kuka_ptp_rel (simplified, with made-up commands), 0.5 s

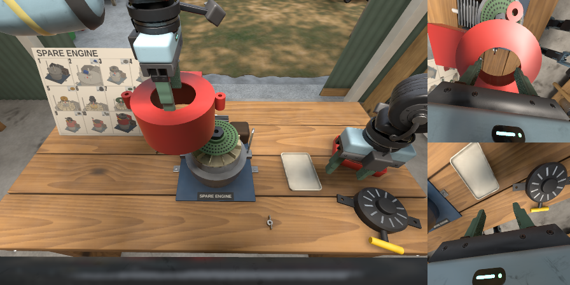R joints 111 69 -89 125 -92 89 -111, 402 -319 151, -1 -1 -100, -24 -97 1, 60. L joints 130 24 -84 95 105 -100 -18, 480 81 317, 0 0 -100, -100 1 0, 71. Torso joints 424. Base. Head 0 52. Camera 180 0 545, 62 0 -79, 0 -100 0

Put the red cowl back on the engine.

R: PTP_REL {A1 -7.28, A2 17.76, A3 -1.83, A4 -3.77, A5 -4.15, A6 -8.73, A7 -15.47}
L: PTP_REL {A1 -3.69, A2 -12.56, A3 -1.99, A4 -9.73, A5 -3.89, A6 3.30, A7 2.40}
L: GRIP(77.8)
SET_torso({t1 0.8})
